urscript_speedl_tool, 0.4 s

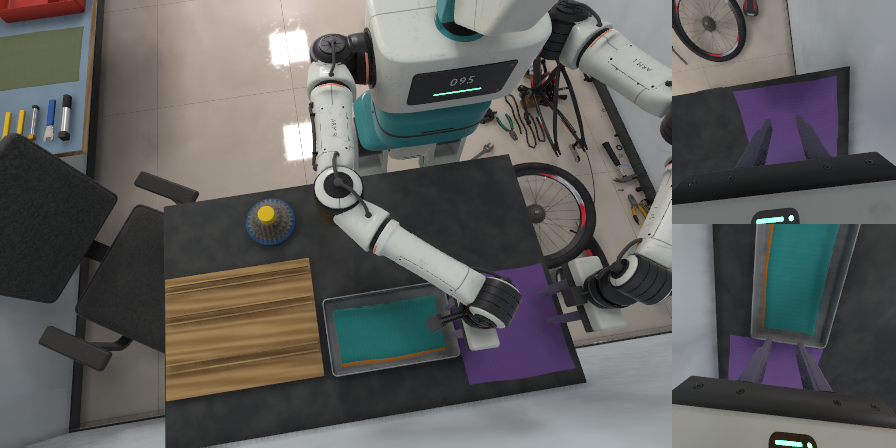R 237 839 58, 4 100 -3, -15 3 99, 45. L 449 841 87, -3 100 -5, 14 -5 -99, 45. Base. Camera 939, -2 95 32, 100 3 0

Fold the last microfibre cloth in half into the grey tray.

speedl(in_tool([-0.096, -0.033, 0.100, -0.09, -0.02, 0.00]), a=5) # right
rq_move(165) # right
speedl(in_tool([0.101, 0.033, 0.092, 0.10, 0.00, 0.00]), a=5) # left
rq_move(165) # left
set_base([0.000, 0.000, 0.000])
